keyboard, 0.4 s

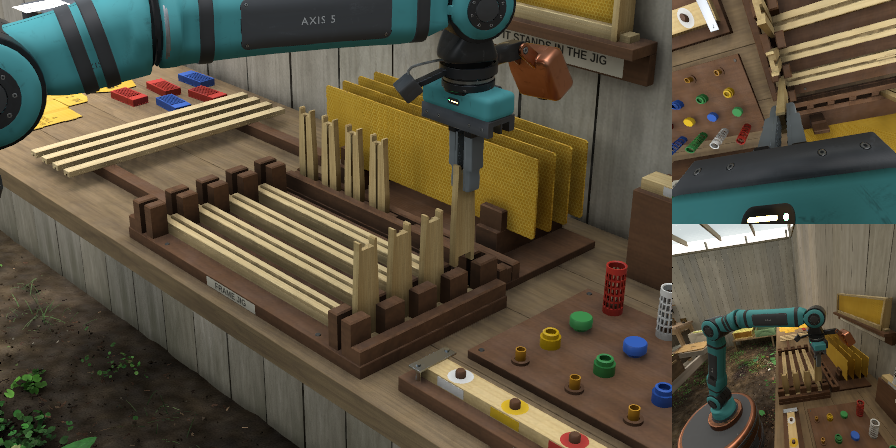R 150 547 1277, 0 100 0, -65 1 76, 9. Base. Camera 1550, -1 43 90, 100 2 0

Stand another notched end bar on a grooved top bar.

> d1 f24 s1 k1 x9
